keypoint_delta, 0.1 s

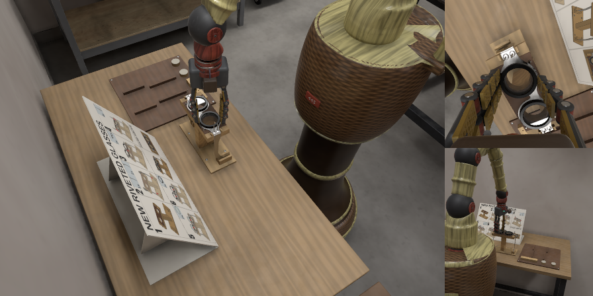R -30 692 629, -1 100 0, -99 -1 -12, 57. Base. Camera 858, 1 80 60, 100 -1 0

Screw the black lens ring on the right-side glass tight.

R500500500506501461495501540 B500500500
